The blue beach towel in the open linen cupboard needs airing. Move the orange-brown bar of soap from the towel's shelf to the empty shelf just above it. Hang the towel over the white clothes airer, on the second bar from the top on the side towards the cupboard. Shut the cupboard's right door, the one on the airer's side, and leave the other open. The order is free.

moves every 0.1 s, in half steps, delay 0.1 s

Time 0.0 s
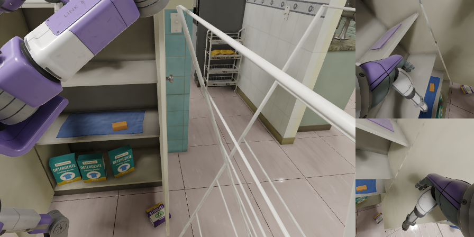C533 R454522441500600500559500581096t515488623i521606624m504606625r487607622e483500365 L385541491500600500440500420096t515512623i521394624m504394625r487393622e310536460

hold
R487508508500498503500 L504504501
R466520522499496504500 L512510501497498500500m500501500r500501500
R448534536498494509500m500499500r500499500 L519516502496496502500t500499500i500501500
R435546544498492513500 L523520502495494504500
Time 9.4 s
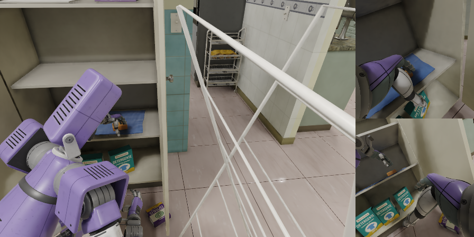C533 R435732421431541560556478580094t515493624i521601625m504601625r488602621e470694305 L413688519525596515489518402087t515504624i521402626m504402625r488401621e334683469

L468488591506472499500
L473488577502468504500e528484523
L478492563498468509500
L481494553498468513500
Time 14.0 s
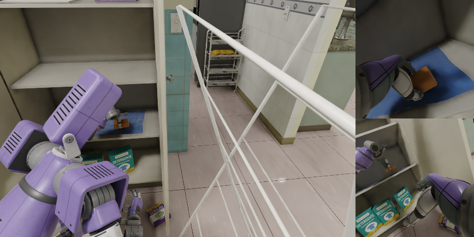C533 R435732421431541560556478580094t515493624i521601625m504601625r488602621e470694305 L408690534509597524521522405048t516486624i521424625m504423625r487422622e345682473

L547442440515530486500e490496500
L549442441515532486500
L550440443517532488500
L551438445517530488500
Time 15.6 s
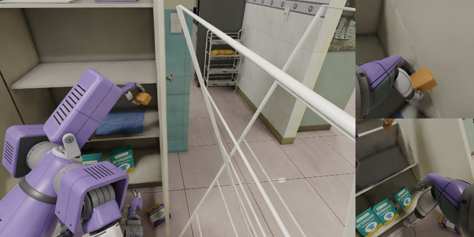C533 R435732421431541560556478580094t515493624i521601625m504601625r488602621e470694305 L452623503552576537460561432048t516487625i521424625m504424625r488423621e372656485

L501410553496494515500
L488418566491488516500
L474436575487484518500
L462450581484480521500
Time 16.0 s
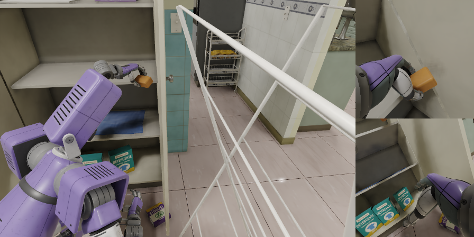C533 R435732421431541560556478580094t515493624i521601625m504601625r488602621e470694305 L451604515541584536457552427048t516487625i521424625m504424625r488423621e379636486

L452468581482478521500
L447486581478476519500
L443504580478476519500
L441518576480478517500
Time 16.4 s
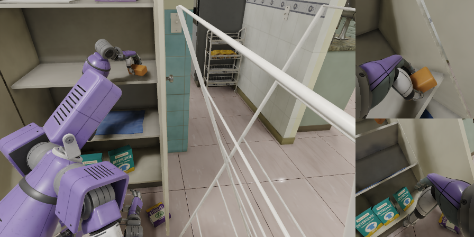C533 R435732421431541560556478580094t515493624i521601625m504601625r488602621e470694305 L440599532522594527463533413048t516487625i521424625m504424625r488423621e380621483

L444532565482480514500
L456542549486484509500
L471542533491490506500
L485534516495494504500
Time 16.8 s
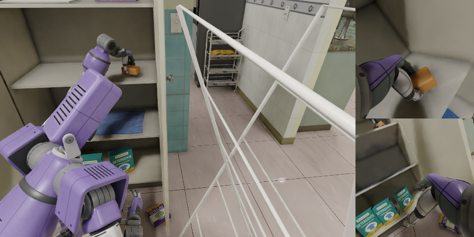C533 R435732421431541560556478580094t515493624i521601625m504601625r488602621e470694305 L429606545510598516472518406048t516487625i521424625m504424625r488423621e379619483

L496520505
L500506500
hold
hold
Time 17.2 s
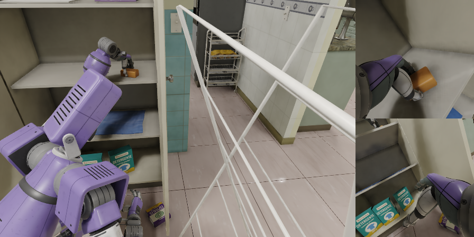C533 R435732421431541560556478580094t515493624i521601625m504601625r488602621e470694305 L428610546508599515473517405048t516486625i521424625m504423625r488423621e378621483

L500502500t500488498i500506499m500503499r500501500
Lt500501500i500501500m500501500r500501500
Li500499500m500499500r500499500
Lt500501500i500498500m500498500r500498500
Lt500501500i500498500m500497500r500497500
Lt500502500i500497500m500497500r500497500
Lt500507500i500491500m500492500r500492500
